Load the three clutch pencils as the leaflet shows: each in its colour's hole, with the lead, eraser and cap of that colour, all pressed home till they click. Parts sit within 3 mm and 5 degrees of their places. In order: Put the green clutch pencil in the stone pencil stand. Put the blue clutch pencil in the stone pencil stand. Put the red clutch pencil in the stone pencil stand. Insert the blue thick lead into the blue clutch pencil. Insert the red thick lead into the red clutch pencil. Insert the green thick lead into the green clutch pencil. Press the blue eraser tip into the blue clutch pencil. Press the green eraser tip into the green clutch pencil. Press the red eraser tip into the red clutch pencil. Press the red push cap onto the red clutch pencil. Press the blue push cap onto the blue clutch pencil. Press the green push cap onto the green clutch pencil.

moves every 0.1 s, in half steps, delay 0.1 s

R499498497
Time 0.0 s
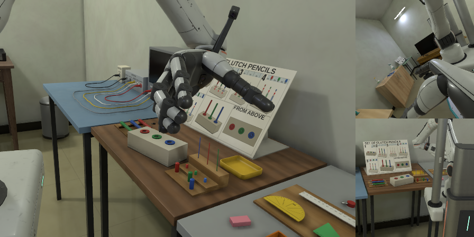C519 R521529358544532416413492451137t521485675i530648677m506649678r482650673l460647646e458454376

Ri499500500m500498500
Ri497500500m500473498r500485502l500497502
Ri494500500m501437479r501441491l502469509
Ri493500499m502425446r502418458l509424494
Rm503449441r503434425l510416453
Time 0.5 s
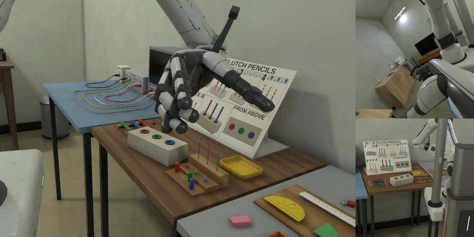C519 R522529358544532416413492451125t521485675i526649677m506613672r482622673l461636651e458454376

Rm502481460r502473443l505453435
Rm501496486r501495474l502490452
Rm500499491r501500496l500501485
Ri500501500r501500493l501500494
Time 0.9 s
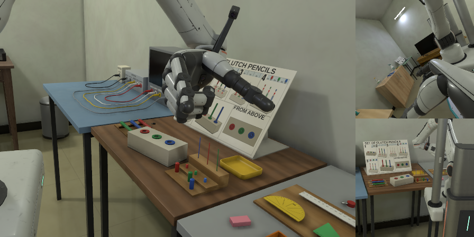C519 R522529358544532416413492451097t521484675i522643678m509562612r485557601l469555591e458454376

R495498502502496501500t500506501i500496500r500501494
R491496511504490502500t500511501i500490500
R484494522506484502500t500513501i500488500
R479492530506478502500t500513500i500489500
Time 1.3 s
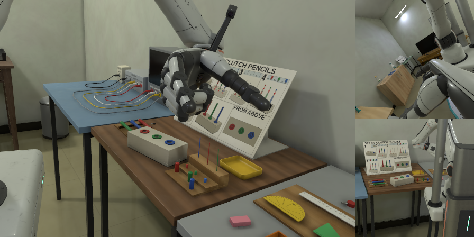C519 R521529359547533418415492448087t522491676i522637678m509562606r486557594l470555585e456453376

R475488539507470505500t500512500i500488500
R473486545510466506500t500512500i500489500
R474486547510466508500t500512500i500489500
R474488547510466508500t500511500i500488500
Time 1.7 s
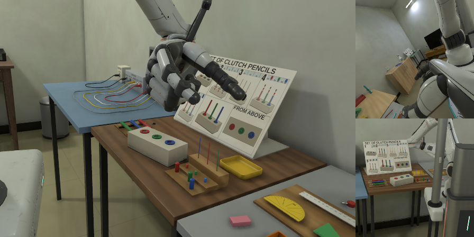C519 R517527369562539432428493431063t522508677i522621678m509562606r486557594l470555585e445447374

R474488547510464508500t500510500i500488500
R475488544507464509500t500510500i500488500
R474488546506464511500t500510500i500488500
R476488546506466511500t500510500i500488500
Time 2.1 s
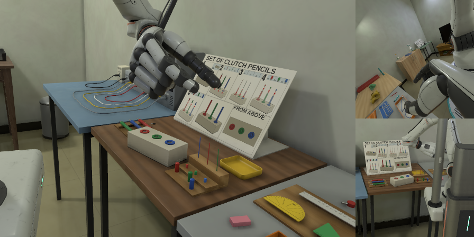C519 R512525382576547456453493412038t522523677i522604678m509561606r486557594l470555585e432441368

R477488545507466509500t500510500i500487500
R479488545506464511500t500510500i500487500
R476488546504464512500t500511500i500494500
R478486547504464512500t500511500i500494500
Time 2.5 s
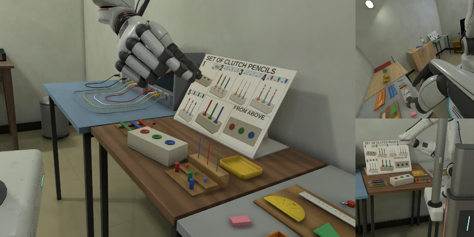C519 R507523393581554476475494403020t522534677i522589679m509561606r486557594l470555585e426439362

R480488548504464512500t500511500
R481488546504464512500t500503499i501492498m500500499r500500499l500500499
R481488546502464512500t501514495i503483494m500500496r500500496l500501497
R481488546500464511500t500501500i500500499m500501500r500500499l501500500
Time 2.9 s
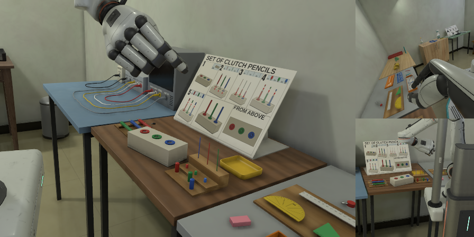C519 R503521405579561498502495400004t522547677i523582678m509562605r486557594l470555584e421437354

R483488547500464511500t500507499i500497499m500500499r500500499l500500499
R483488547499464513500t501513497i501491497m500500496r500501496l500500497
R483488547499462513500t501517494i502485494r500500496l501501496
R482488549499462513500t499493502i498511503m500500503r500500503l500500502
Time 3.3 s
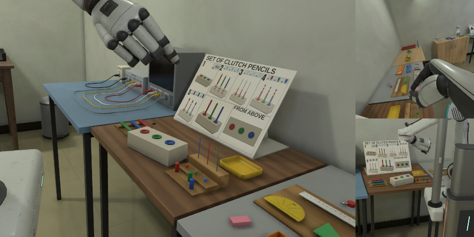C519 R498519417572567518529495404000t522556674i524573675m509562602r486557591l470556582e418436346

R482488549497464512500m500499505r500500503l500499504
R484488550496464509500m500500503r500500503
R484488550496462509500m500500501r500500502
R484488550495462511500l501500501
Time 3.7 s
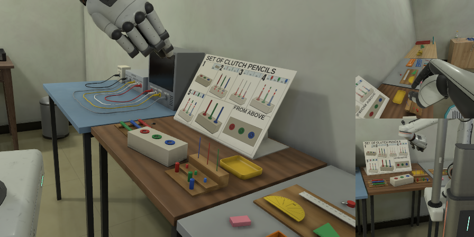C519 R493517431557574535557496418002t521549676i522583678m509562605r486557593l469555584e417436338

R484486550495462511500
R485486550494464508500
R485488552494464508500
R485490552494462510500
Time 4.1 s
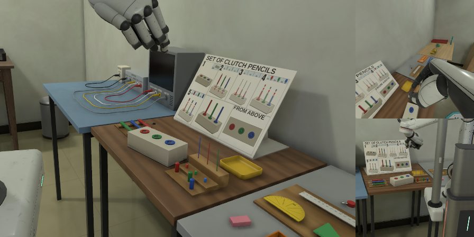C519 R489515441543579544575496434003t521549676i522584678m509562606r486557594l470555585e416436336

R485488552492462508500
R485486552492464508500
R485488552492464508500
R486488553491462505500
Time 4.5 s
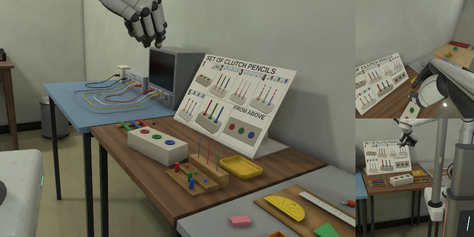C519 R484513454525584548590498457003t521549676i522584678m509562606r486557594l470555585e416436336

R486488553492462503500
R486488553492464503500
R484488554491464505500
R483488556490464502500
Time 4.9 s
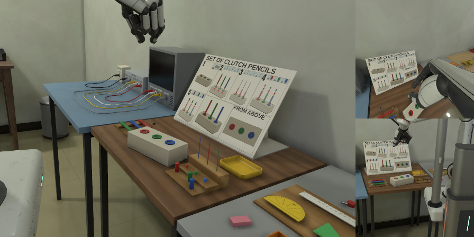C519 R480511466509588546599498483003t521549676i522584678m509562606r486557594l470555585e417436339

R483488556491464501500
R483490556490464502500
R484488554491464501500
R485488557491462501500
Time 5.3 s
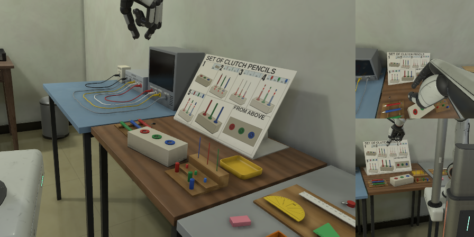C519 R474509480495593537599500514003t521549676i522584678m509562606r486557594l470555585e419436349

R487490547494468500500
R489492537496476500500
R493494523497484501500
R496496516500490500500
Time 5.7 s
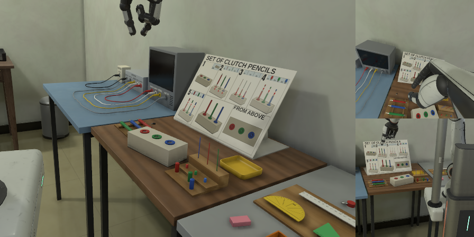C519 R471507489489595530594500533003t521549676i522584678m509562606r486557594l470555585e421437354

R498498510500494500500
R497496507500494500500
R498498506500494500500
hold
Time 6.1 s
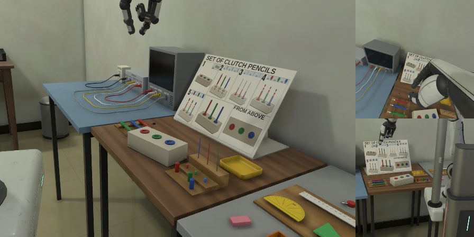C519 R470507492487595528592500540003t521549676i522584678m509562606r486557594l470555585e421437357

hold
hold
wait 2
R500496496
hold
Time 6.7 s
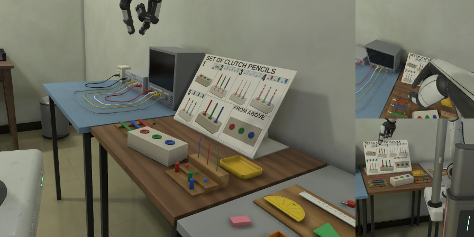C519 R470507492487595528591500541003t521549676i522584678m509562606r486557594l470555585e422437357

hold
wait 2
R502504496
R502510496e499512502
R499520497e499524502
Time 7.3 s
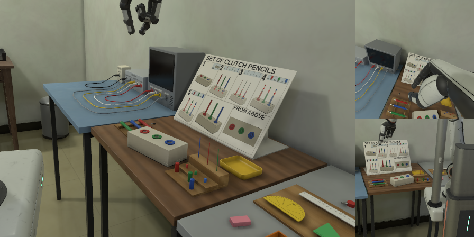C519 R470507492487595528591500541003t521549676i522584678m509562606r486557594l470555585e421437357

R499528497e499532502
R499534497e499536502
R501540498e499540502
R501546498e501542503
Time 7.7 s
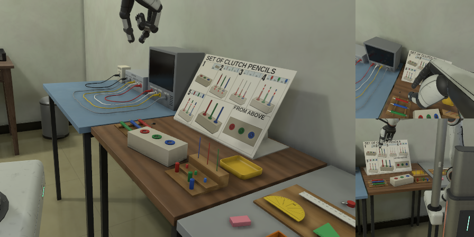C519 R470514492487595528591500541003t521549676i522584678m509562606r486557594l470555585e421443357

R499550497e501542503
R499544497e499542502
R499538497e500542500
R502538496e500542500
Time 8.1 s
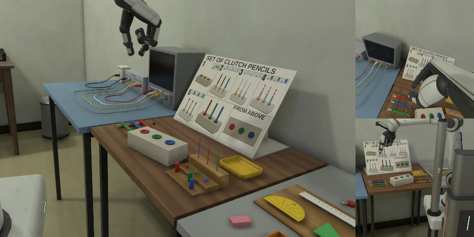C519 R470526492487595528591500541003t521549676i522584678m509562606r486557594l470555585e421455357

R501538498e499540502
R499540497e501540503
R499538497e499540502
R501536498e500540500
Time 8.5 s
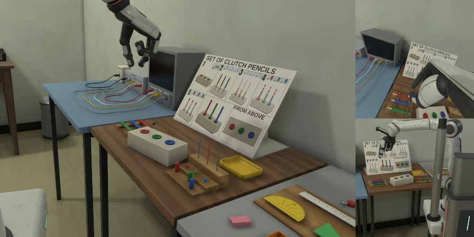C519 R470535492487595528591500541003t521549676i522584678m509562606r486557594l470555585e421464357

R501538498e501542503
R499540497e499542502
R499542497e499542502
R501538498e499540502
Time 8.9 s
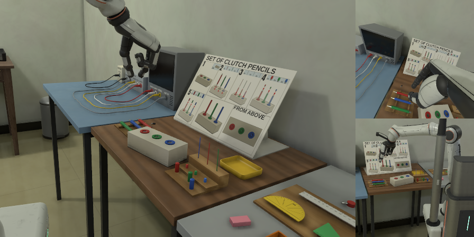C519 R470543492487595528591500541003t521549676i522584678m509562606r486557594l470555585e422470357

R501538498e499540502
R501536498e500540500
R499536497e500542500
R499538497e500542500
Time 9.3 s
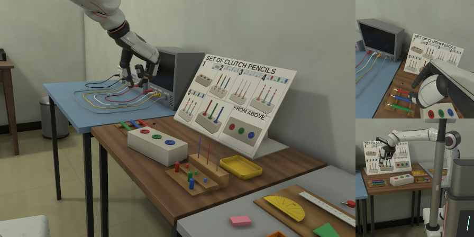C519 R470551492487595528591500541003t521549676i522584678m509562606r486557594l470555585e422479357

R499542497e499542502
R501542498e501542503
R501540498e499542502
R501538498e500542500
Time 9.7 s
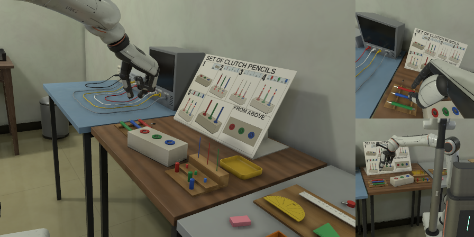C519 R470561492487595528591500541003t521549676i522584678m509562606r486557594l470555585e422488357

R499540497e500542500
R499538497e500542500
R501538498e499542502
R501538498e501542503
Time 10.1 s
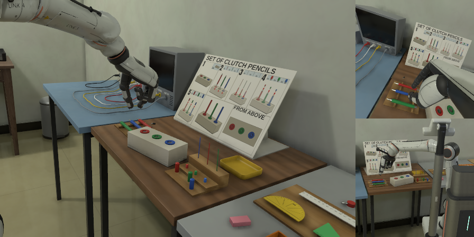C519 R470570492487595528591500541003t521549676i522584678m509562606r486557594l470555585e421500357

R501540498e499542502
R499538497e500542500
R499532497e500542500
R499526497e500540500
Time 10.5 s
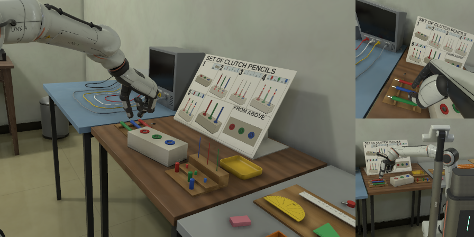C519 R470578492487595528591500541003t521549676i522584678m509562606r486557594l470555585e421506357

R501518498e499526502
R501508498e501512503
hold
hold
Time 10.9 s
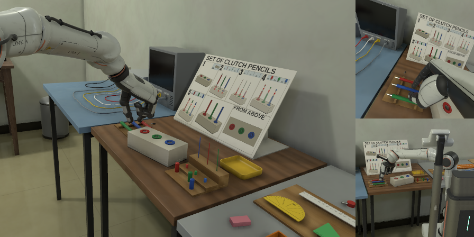C519 R470582492487595528591500541003t521549676i522584678m509562606r486557594l470555585e421512356

hold
R493508517500502500500
R489516532
R491524527
R495526513
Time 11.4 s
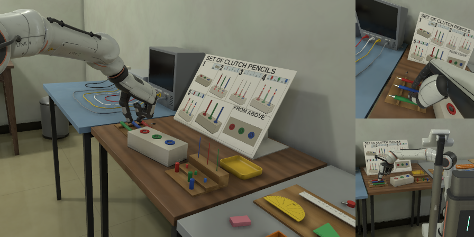C519 R469584496487595528592501540003t521549676i522584678m509562606r486557594l470555585e422513361

R498522504
R498516499
hold
hold
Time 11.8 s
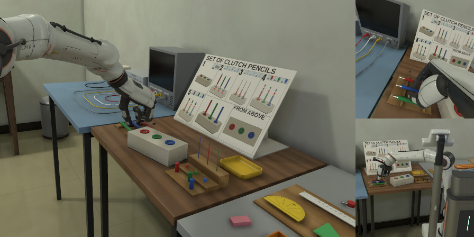C519 R469587497488595529592500540003t521549676i522583678m509562606r486557594l470555585e422514362

R497500497i500501501
R497492497
R499496497
hold
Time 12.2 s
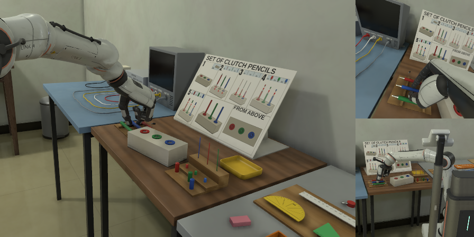C519 R468586497487595528592500540003t521549676i522585679m509562606r486557594l470555585e422514362

R501502498
hold
hold
Ri500500499
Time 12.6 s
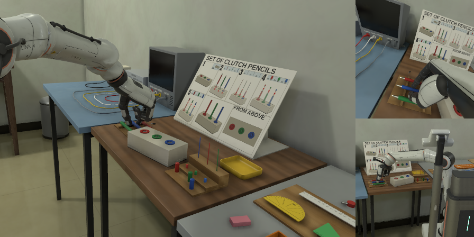C519 R468587497487595528592500540003t521549676i522585679m509562605r486557594l470555585e422514362

hold
R499496497
R499494497i499500500
hold
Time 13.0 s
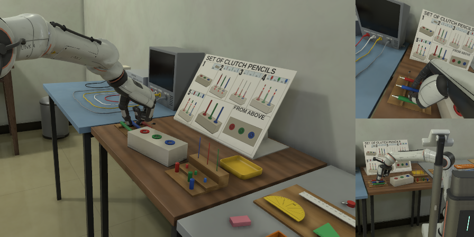C519 R468587497487595528592500540003t521549676i523584678m509562606r486557594l470555585e422514362

R501500498
hold
hold
hold
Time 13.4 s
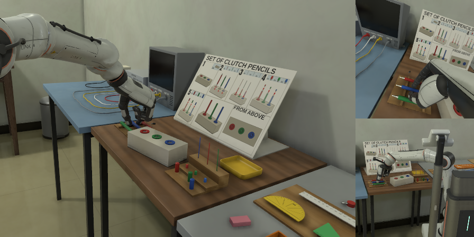C519 R468587497487595528592500540003t521549676i522584678m509562606r486557594l470555585e422514362

Rt500504500i501496500
hold
Rt500504500i500502500
Rt500504500
hold
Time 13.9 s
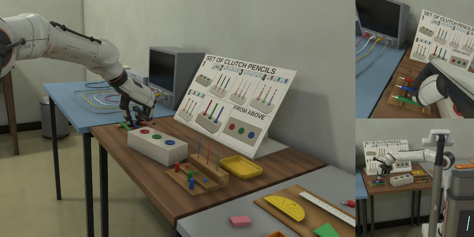C519 R469587497487595528592500540000t522553676i523582678m509562606r486557594l470555585e422514362

Rt500504500
Rt500504500
hold
Rt500502499i500497499m500500499r500500499l500500499
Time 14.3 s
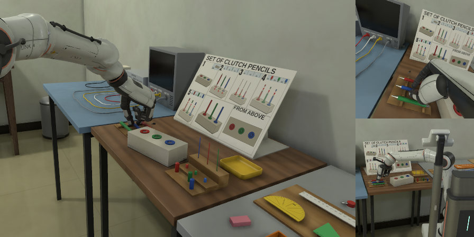C519 R468587497487595528592501540000t522558676i523585678m509562606r486557594l470555585e422514362

Rt501511496i502487496m500500496r500500496l500501497
Rt499501501i500497501m500500501r499500500l501500500
Rt499497501i499503501m500500502r500500501l500500501
Rt500500499i500500499m499500500r500501500l501500500
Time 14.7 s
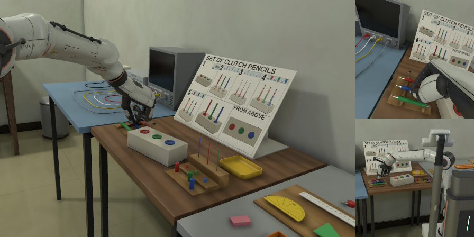C519 R469586497487595528592500540000t522563675i523579677m509562604r486557592l470556583e422514362

Rt501505498i501495498m500500497r500501497l500500498
Rm500500496
Rr500500498l500500498
Rt500504499m500500498
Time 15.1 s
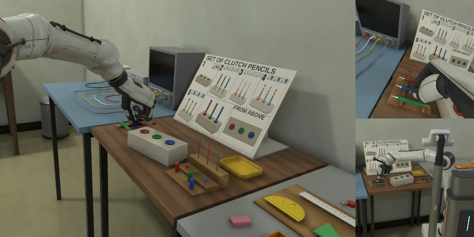C519 R469587497487595528592500540000t522562675i523579677m509562603r486558591l470556582e422514362

Rr500500499
hold
Rt500502500i500499500
Rt500499500i500499500m500500501
Ri500501500
Rt500498500i500502500
Rt500498500i500502500
Rt500497500i499503500m500500499
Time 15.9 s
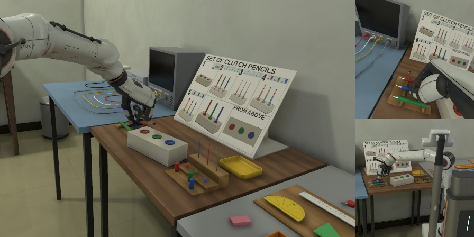C519 R469586497487595528592500540000t522561676i523580677m509562602r486558590l469556581e422514362

hold
hold
Ri500501500
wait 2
Rt500501501i500500501m500499504r500500504l501500504
hold
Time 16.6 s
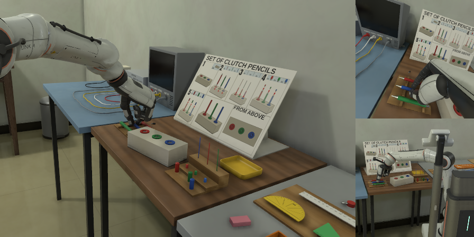C519 R469587497487595528592501540000t522558676i523582677m509562602r486558590l470556581e422514362

Ri500498501m500500503
Rt500501500i500496500
Rt500499500i499500500
Rt500506498i500495498m500500498r500500499l500500498
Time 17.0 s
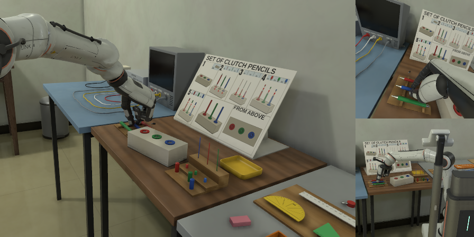C519 R469587497487595528592500540000t522559677i523581678m509562605r486558594l470556585e422514362

Ri501495498m500500496r500500497l500500497
Rm500500495r500500496l500500496
Rm500500496r500500496l501501497
Rm500500497r500501497l501501497
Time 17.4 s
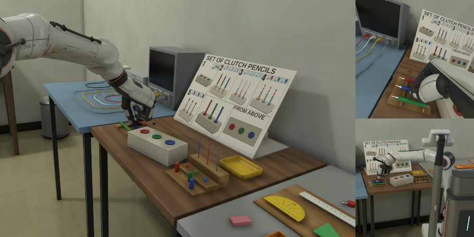C519 R469587497487595528592500540000t521561676i523579677m509562601r486557590l470556581e422514362

hold
R501486498l500500499
R502464496
R503446493495498496500
